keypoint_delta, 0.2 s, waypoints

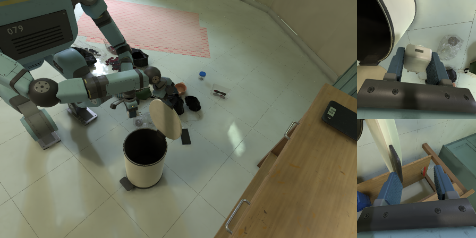R 71 733 725, 57 81 13, 41 -42 81, 59. L -138 949 780, 7 99 -15, -45 16 88, 41. Camera 1373, 11 77 62, 99 -14 0

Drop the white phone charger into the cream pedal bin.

R500500500 L505500493504498492495502508
